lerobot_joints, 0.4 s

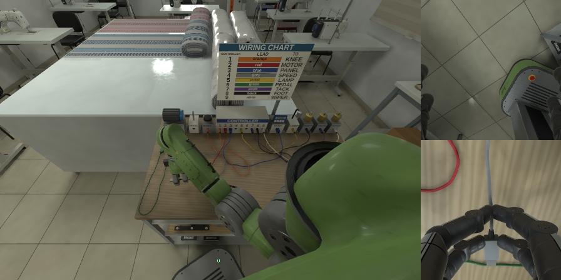R joints -13 -21 80 48 123 148 -24, 453 -98 61, -9 2 -100, -92 37 10, 0, tips 19 -2 146, 18 6 148, -18 14 146, -18 -13 146. L joints 54 -17 52 78 62 -151 121, 299 500 25, 0 0 -100, 38 -93 0, 126, tips 18 74 147, 18 -74 147, -18 -74 147, -18 74 147. Torso joints 728. Base. Head -30 50. Camera 99 -37 721, 56 -32 -76, -50 -87 0
{"right_j1.pos": -13.2, "right_j2.pos": -20.5, "right_j3.pos": 80.0, "right_j4.pos": 48.5, "right_j5.pos": 122.6, "right_j6.pos": 148.2, "right_j7.pos": -24.2, "right_grip.pos": 0, "right_thumb_x.pos": 18.8, "right_thumb_y.pos": -2.3, "right_thumb_z.pos": 146.3, "right_index_x.pos": 18.4, "right_index_y.pos": 6.4, "right_index_z.pos": 147.7, "right_middle_x.pos": -18.4, "right_middle_y.pos": 13.8, "right_middle_z.pos": 145.9, "right_ring_x.pos": -18.4, "right_ring_y.pos": -13.5, "right_ring_z.pos": 145.8, "left_j1.pos": 54.0, "left_j2.pos": -16.7, "left_j3.pos": 52.1, "left_j4.pos": 78.4, "left_j5.pos": 62.3, "left_j6.pos": -150.8, "left_j7.pos": 120.6, "left_grip.pos": 100, "left_thumb_x.pos": 18.4, "left_thumb_y.pos": 74.0, "left_thumb_z.pos": 146.6, "left_index_x.pos": 18.4, "left_index_y.pos": -74.1, "left_index_z.pos": 146.5, "left_middle_x.pos": -18.4, "left_middle_y.pos": -74.1, "left_middle_z.pos": 146.5, "left_ring_x.pos": -18.4, "left_ring_y.pos": 74.1, "left_ring_z.pos": 146.5, "t1.pos": 728.2, "forward.pos": 0.0, "left.pos": 0.0, "turn_left.pos": 0.0, "pan.pos": -30.0, "tilt.pos": 49.7}

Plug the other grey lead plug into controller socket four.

{"right_j1.pos": -11.5, "right_j2.pos": -20.4, "right_j3.pos": 79.9, "right_j4.pos": 49.0, "right_j5.pos": 122.6, "right_j6.pos": 148.8, "right_j7.pos": -22.7, "right_grip.pos": 0, "right_thumb_x.pos": 18.7, "right_thumb_y.pos": 26.3, "right_thumb_z.pos": 127.0, "right_index_x.pos": 18.4, "right_index_y.pos": -35.7, "right_index_z.pos": 116.2, "right_middle_x.pos": -18.4, "right_middle_y.pos": -25.2, "right_middle_z.pos": 121.3, "right_ring_x.pos": -18.4, "right_ring_y.pos": 25.6, "right_ring_z.pos": 121.1, "left_j1.pos": 54.0, "left_j2.pos": -16.7, "left_j3.pos": 52.2, "left_j4.pos": 78.5, "left_j5.pos": 62.3, "left_j6.pos": -150.8, "left_j7.pos": 120.7, "left_grip.pos": 100, "left_thumb_x.pos": 18.4, "left_thumb_y.pos": 74.0, "left_thumb_z.pos": 146.6, "left_index_x.pos": 18.4, "left_index_y.pos": -74.1, "left_index_z.pos": 146.5, "left_middle_x.pos": -18.4, "left_middle_y.pos": -74.1, "left_middle_z.pos": 146.5, "left_ring_x.pos": -18.4, "left_ring_y.pos": 74.1, "left_ring_z.pos": 146.5, "t1.pos": 728.2, "forward.pos": 0.2, "left.pos": -0.1, "turn_left.pos": 0.0, "pan.pos": -30.0, "tilt.pos": 49.7}
